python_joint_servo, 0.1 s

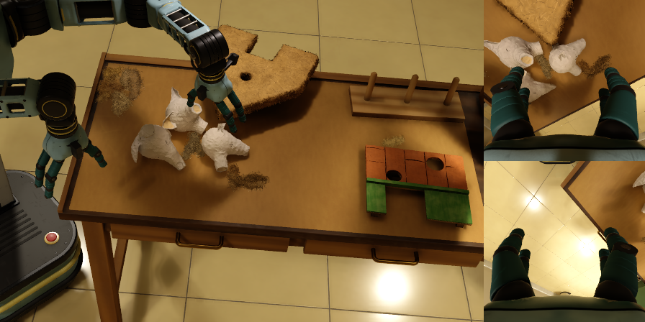R joints 119 -9 -110 46 -53 94 141, 516 57 229, 0 0 -100, 0 100 0, 112, tips 19 -66 131, 19 66 131, -19 66 131, -19 -66 131. L joints 98 57 -82 70 -101 109 22, 530 448 180, -3 17 -98, 98 19 0, 112, tips 19 66 131, 19 -66 131, -19 -66 131, -19 66 131. Torso joints 563. Camera 1375 -338 1342, -45 47 -76, 67 74 7
right.servo_j([2.082, -0.157, -1.914, 0.808, -0.923, 1.638, 2.469])
right.gripper.move(0.112)
right.move_thumb(0.019, -0.066, 0.131)
right.move_index(0.019, 0.066, 0.131)
right.move_middle(-0.019, 0.066, 0.131)
right.move_ring(-0.019, -0.066, 0.131)
left.servo_j([1.713, 0.986, -1.435, 1.218, -1.756, 1.902, 0.379])
left.gripper.move(0.112)
left.move_thumb(0.019, 0.066, 0.131)
left.move_index(0.019, -0.066, 0.131)
left.move_middle(-0.019, -0.066, 0.131)
left.move_ring(-0.019, 0.066, 0.131)
torso.move(0.563)

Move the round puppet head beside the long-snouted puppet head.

right.servo_j([2.081, -0.155, -1.915, 0.815, -0.924, 1.635, 2.472])
left.servo_j([1.712, 0.987, -1.435, 1.218, -1.756, 1.901, 0.379])
